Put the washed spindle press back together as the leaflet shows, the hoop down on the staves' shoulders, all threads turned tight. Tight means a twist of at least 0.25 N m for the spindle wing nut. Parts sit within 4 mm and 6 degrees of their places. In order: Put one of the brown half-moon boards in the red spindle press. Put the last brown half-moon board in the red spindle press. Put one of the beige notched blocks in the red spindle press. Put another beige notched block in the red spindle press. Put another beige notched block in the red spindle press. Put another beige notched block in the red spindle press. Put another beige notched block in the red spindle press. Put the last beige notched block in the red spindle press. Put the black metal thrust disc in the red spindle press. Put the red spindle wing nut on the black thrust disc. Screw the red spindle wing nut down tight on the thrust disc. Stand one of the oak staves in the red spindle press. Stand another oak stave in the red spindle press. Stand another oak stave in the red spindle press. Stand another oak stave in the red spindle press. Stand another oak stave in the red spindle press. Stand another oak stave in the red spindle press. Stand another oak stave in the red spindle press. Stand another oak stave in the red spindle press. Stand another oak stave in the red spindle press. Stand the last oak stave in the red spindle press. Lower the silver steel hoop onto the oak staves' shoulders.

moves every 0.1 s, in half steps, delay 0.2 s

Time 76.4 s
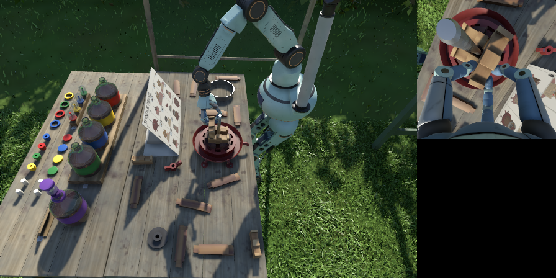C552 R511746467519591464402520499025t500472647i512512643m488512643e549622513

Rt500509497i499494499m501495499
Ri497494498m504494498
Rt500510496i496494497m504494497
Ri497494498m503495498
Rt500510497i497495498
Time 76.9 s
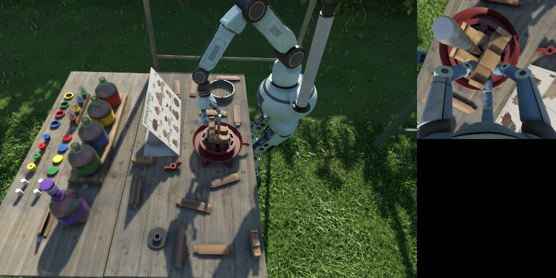C552 R511746467519591464402520499026t500472647i513512644m487512644e549622513

hold
R501500498496502500500
R504502497487502500500
R505504498487500500500
R505504498491500500500t500509497i498496499m501497499
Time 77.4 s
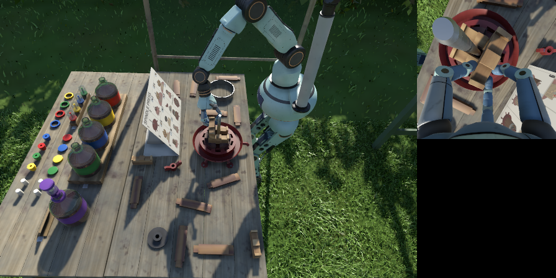C552 R511746467519590461402520499026t500473647i513512643m488512643e549622513

R501504498t500508497i499496499
R500508500m500497499
R497508501
R493506501
R496504500499500502500m501496499
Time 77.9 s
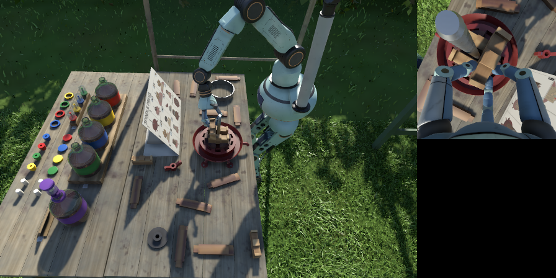C552 R512748466519588456402520498026t500473647i513513644m487512643e547623514

R500504500500500509500
R507504499501500516500i498495498m502496499
R512506499500500522500
R511504501499500520500i497496498
R506500501
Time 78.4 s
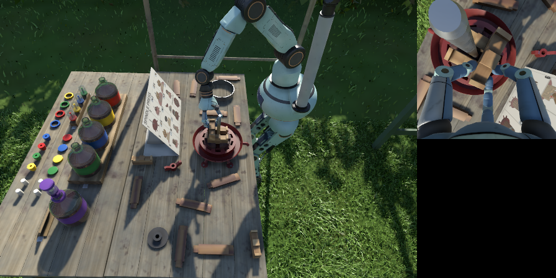C552 R512750466511589456401511498026t500473647i513512644m487512643e548622514

R502500501501500503500
Rt500508497
hold
Rt500493500i504502499m496502499
R500500500
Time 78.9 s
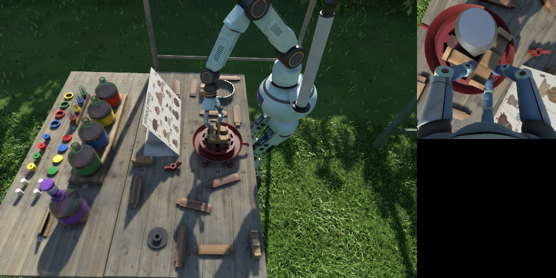C552 R512750466505590457400504498026t500473647i513513643m487512643e551620514

Rt500493499
Rt500498500i504502499m496502499
Rt500502500i506502501m494502501
Rt500504501i509502503m491502503
Rt500503500i510502503m491502503
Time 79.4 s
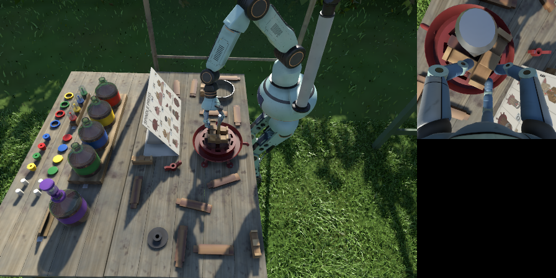C552 R513750466505590456400504498038t500466646i517515642m483515642e551620514

Rt500502500i509502502m491502502
Ri509503502m494502502
Ri508504502
Ri506503501
Rm499500500
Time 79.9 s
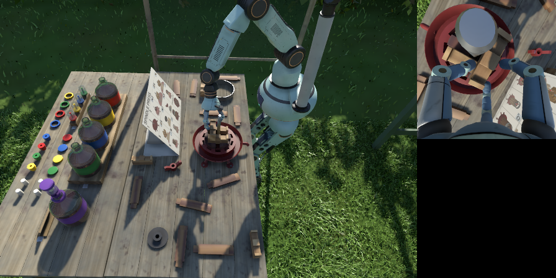C552 R513750466505590456400504498052t500470647i531519646m470518646e551620514

hold
R500496500
R500490500
R502478501
R502462501
R502452501
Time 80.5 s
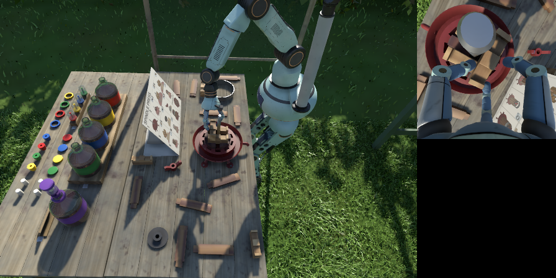C552 R513749466505590456400504498056t500470647i536521647m469518646e551620514

R505448504
R515454514507498499500
R529470527512498499500
R546492542518498500500
R562510556525498499500
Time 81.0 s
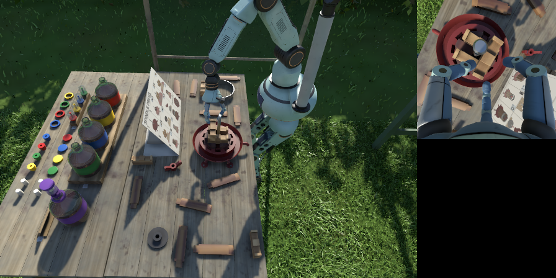C552 R514737468505591458400504498056t500470647i536521647m469518646e560612518

R572524557528498498500
R578530545530498499500
R582534520530498499500
R586538493527498500500
R586540469524498501500
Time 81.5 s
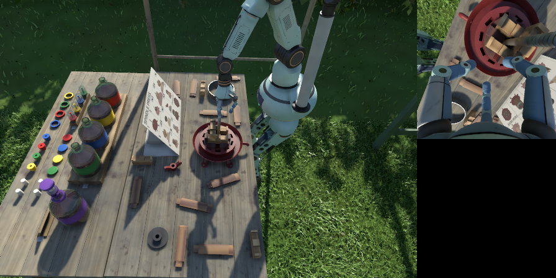C552 R531740482506598479400505497056t500470647i536521647m469518646e569607519

R588540451525498503500
R590540443525498503500
R588540443525500503500
R590542443526500506500
R589540445526498506500
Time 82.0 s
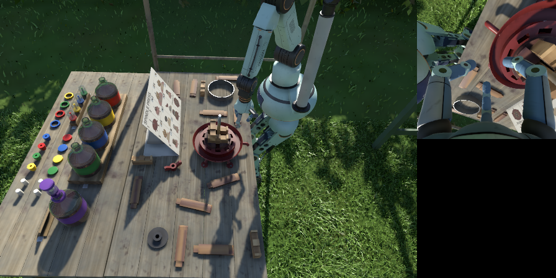C552 R555751474504600503400504496056t500470647i536521647m469518646e572610503

R585538448524498505500
R574534453521498503500
R557526465514500503500
R538518476511500501500
R521510488
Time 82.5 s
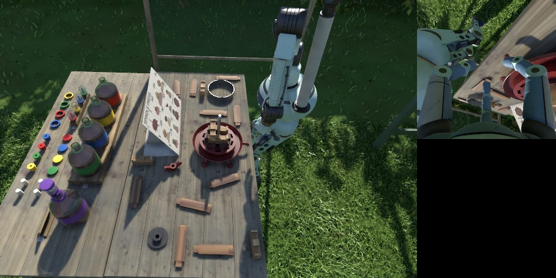C552 R578762459498596527400500495056t500470647i536521647m469518646e583622476

R507504495503500499500
hold
R500500500
hold
B500501500
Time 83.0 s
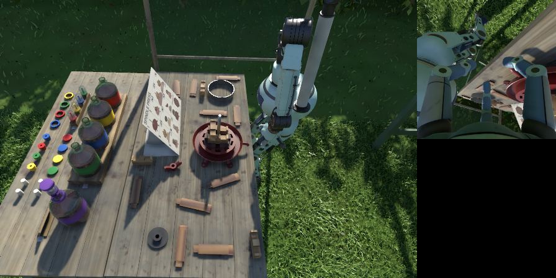C552 R584764456498594533400499495056t500470647i536521647m469518646e587626470

B501503500
B501505500
B501507500
B502510500
B503513500
B503515500
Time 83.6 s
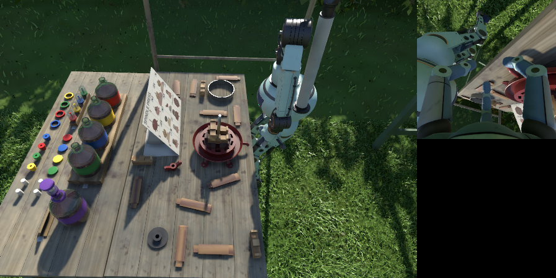C552 R584764454498595532400499495056t500470647i536521647m469518646e586626469

B503518500
B503520500
B504522500
B505524500
B505526500
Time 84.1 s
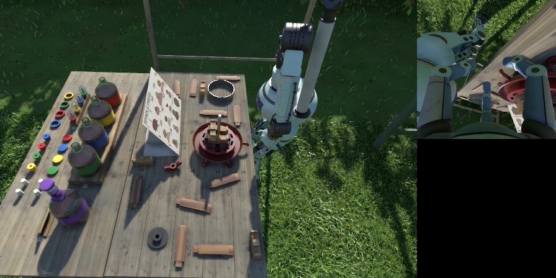C552 R582764445498595532400499495056t500470647i536521647m469518646e584626460

B505528500
B505530500
B506531500
B506533500
B506534500
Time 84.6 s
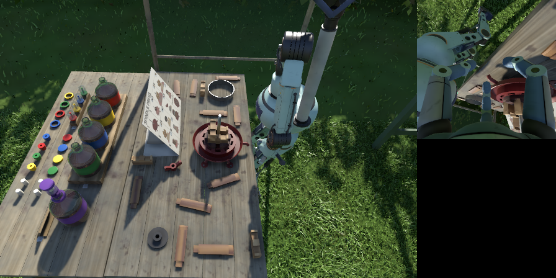C552 R579764431498595532400499495056t500470647i536521647m469518646e581626445

B507536500
B507537500
B507537500
B507538500
B507539500
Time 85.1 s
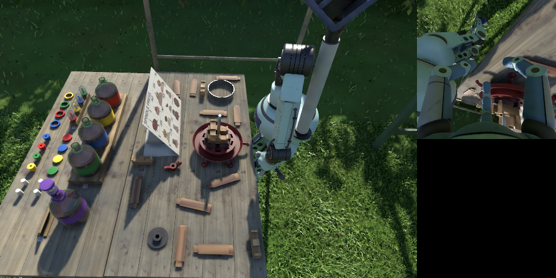C552 R575764412498595532400499495056t500470647i536521647m469518646e577626426

B507540500
B507540500
B508540500
B508539500
B507539500
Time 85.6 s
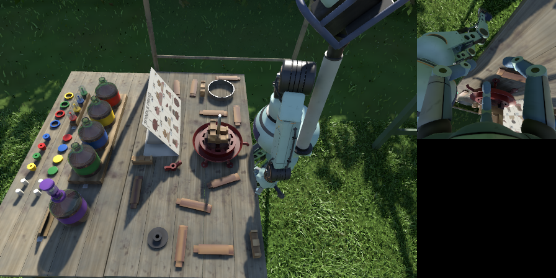C552 R570764390498595532400499495056t500470647i536521647m469518646e573626405

B507538500
B507538500
B507538501
B506536501
B506535500
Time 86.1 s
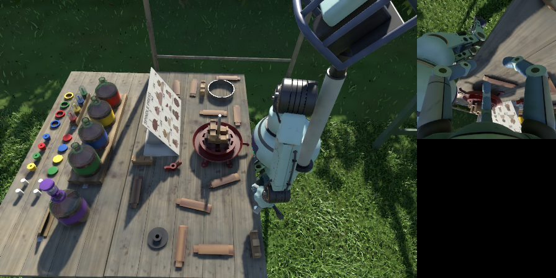C552 R566764369498595532400499495056t500470647i536521647m469518646e568626383

B506534500
B506533500
B506531500
B506529500
B505527500
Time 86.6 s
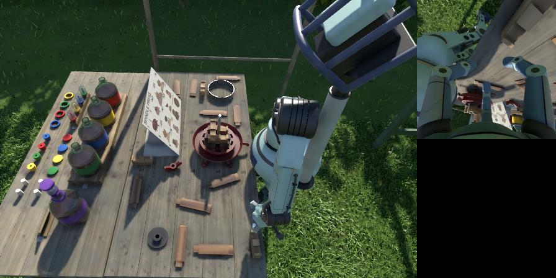C552 R562764351498595532400499495056t500470647i536521647m469518646e564626364

B505526500
B504524500
B504522500
B504519500
B503517500
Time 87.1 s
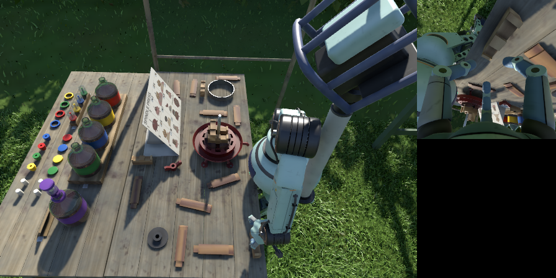C552 R559764335498595532400499495056t500470647i536521647m469518646e561626349

B503514500
B502512500
B502510500
B501507500
B501504500
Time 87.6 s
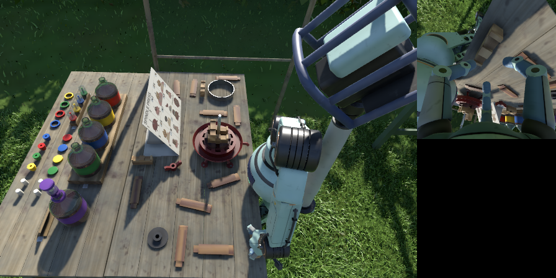C552 R557764326498595533400499495056t500470647i536521647m469518646e559626341

hold
hold
hold
hold
R500506500
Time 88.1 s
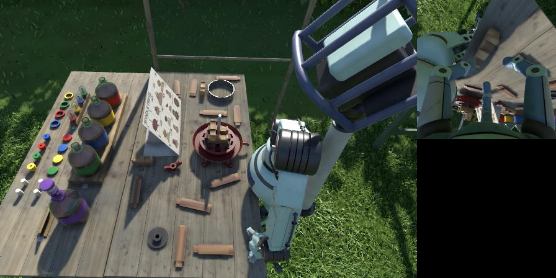C552 R556764324498595532400499495056t500470647i536521647m469518646e559626338

R498512499
R498520499500502500500
R498526499
R498524499500502500500
R498516499
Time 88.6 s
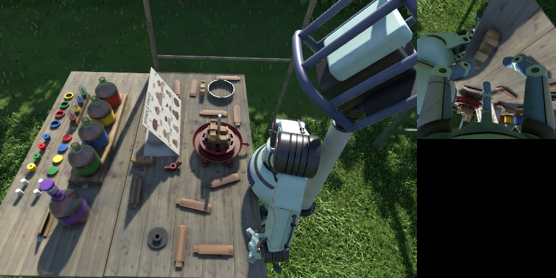C552 R556767324498595533400499495056t500470647i536521647m469518646e558627337

hold
hold
R500500500
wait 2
R503506499t500494500i496497500
R507514499
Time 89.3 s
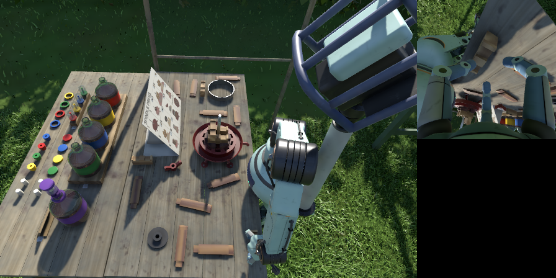C552 R556770324498595533400499496056t500470647i536521647m469518646e557630335

R510524498497498501500
R511532496i498499500
R506536496500498500500
R503536499
R500530500
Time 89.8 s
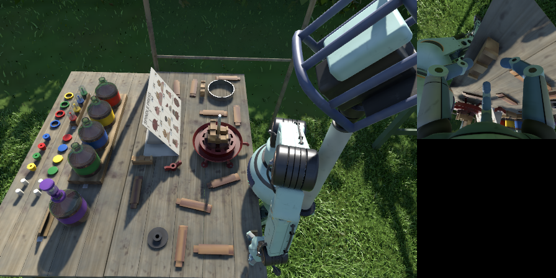C552 R558775323498595531400499495057t500464647i532518647m469518646e558634331

R500520500
hold
hold
hold
hold
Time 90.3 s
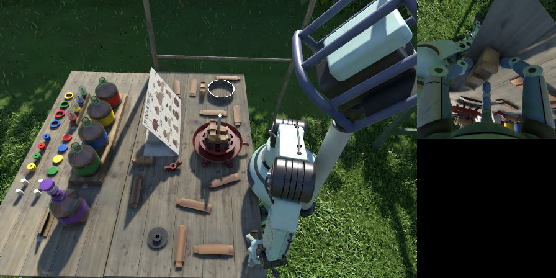C552 R558782323498595532400499495056t500464647i532518647m469518646e558640328

hold
Rt500512500i490494500m510494500
hold
Rt500503499i496498499m503498499
Rt500505498i492496497m507496497
Rt500510496i488492495m512492495
Rt500513496i486491494m514491494
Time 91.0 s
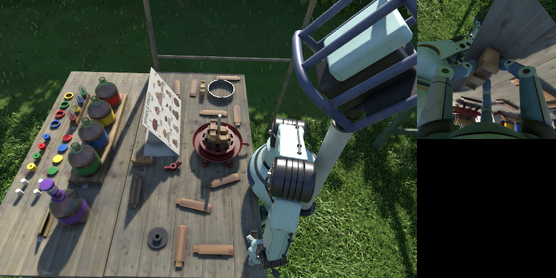C552 R558782323497595532400499495040t500472647i524514647m476514646e558640328

R500496500t500512495i491492495m510492495
R499488502t500515495i493492497m506492497
R499472506502502496500t500514495i493492496m507492496
R500454513502506492500
R499434524505508485500
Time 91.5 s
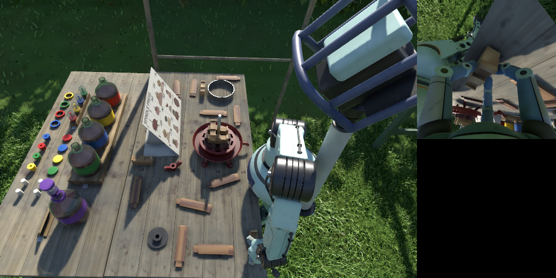C552 R558781323497595532400499495027t500473646i514512643m486512643e558638328

R499416535509512478500
R499406544510516474500t500513495i496493497m504493497
R501402549510516469500
R500400551511518468500i497493498m503493498
R499398553511518468500
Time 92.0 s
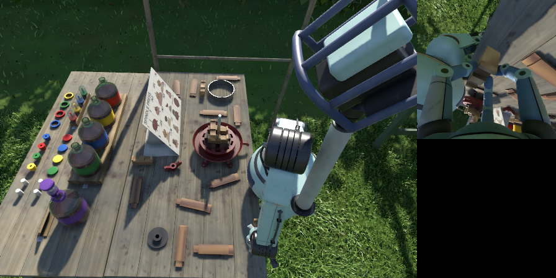C552 R558762331515592536401515504025t500473646i512512643m488512643e553624342

R501400554509518467500
R500402555509518467500t500512496
R497408561509520469500i498493498m502493498
R497422570506522474500
R496434582505528480500m501493498
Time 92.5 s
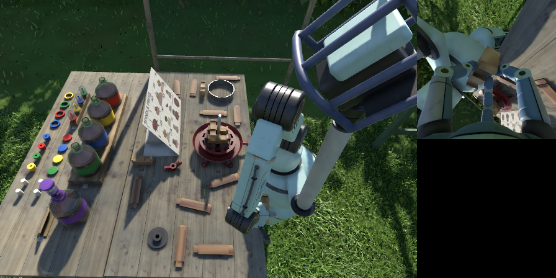C552 R559734346547580537412542522025t500473646i512512643m488512643e549611364

R491448596504532487500t500511496i499494499
R489462606502534492500i500494499m500494499
R488470612501536494500t500510496
R488472612502536496500
R487472614502536496500i500495499m500494499
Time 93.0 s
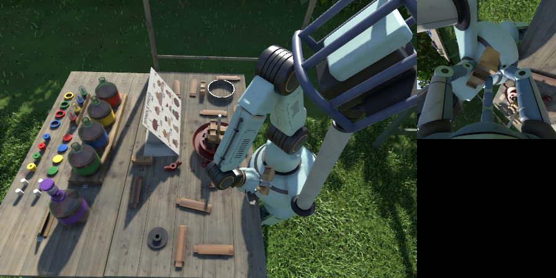C552 R558717369568570521429555544025t500473647i512512643m488512643e552602388

R491472616502536496500i499494499
R493474616502536496500t500511496i497494498m500494499
R492474618502536496500
R489474615503534499500t500510497i494492496m503496498
R487474614503534499500t500507498i495492497m502499499
